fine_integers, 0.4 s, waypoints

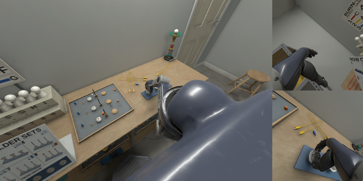R 421 -526 66, 1 0 -100, 95 -32 1, 43, tips 13 18 125, 24 75 126, 7 77 126, -10 40 66, -21 39 60. L 398 458 392, 34 71 -62, -45 -46 -77, 96, tips 15 12 123, 21 -106 124, 4 -106 125, -13 -107 122, -28 -104 102. Base. Head -43 49. Camera 88 -53 717, 47 -45 -76, -69 -73 0
42125,-52636,6596,25456,18293,196,4318,1346,1784,12464,2384,7505,12576,696,7698,12565,-986,4028,6612,-2150,3919,5982,39777,45812,39202,-21236,7262,-1221,9600,1504,1199,12308,2110,-10567,12423,399,-10621,12530,-1254,-10689,12155,-2814,-10438,10222,0,0,0,-7568,8584

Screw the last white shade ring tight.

42084,-52691,6443,30704,5808,34,4116,1646,1884,12364,2381,7489,12574,576,7501,12472,-989,4028,6616,-2129,3919,5991,39792,45783,39223,-21217,7264,-1223,9600,1503,1199,12308,2111,-10567,12423,399,-10621,12530,-1255,-10689,12155,-2815,-10438,10222,-1,-17,0,-7564,8584
